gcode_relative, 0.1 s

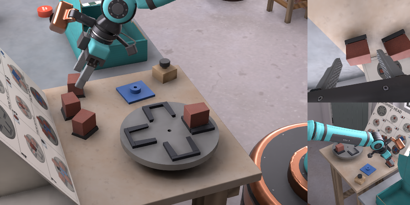R 690 -421 56, 45 -22 -87, 44 90 0, 72. Camera 1159 538 725, -48 -65 -58, -81 59 1

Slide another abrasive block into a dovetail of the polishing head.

G91 G1 X3.2 Y-1.4 Z-5.4
